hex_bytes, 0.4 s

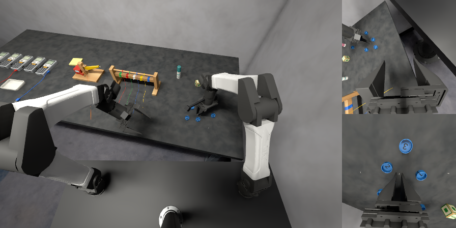R 158 679 418, 3 100 0, -46 2 89, 12. L -116 532 270, 65 76 -9, -45 28 -85, 75. Camera 691, 0 85 52, 100 0 0

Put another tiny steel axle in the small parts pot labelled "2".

7FC82C8077D280E809FFF800800800800800800000
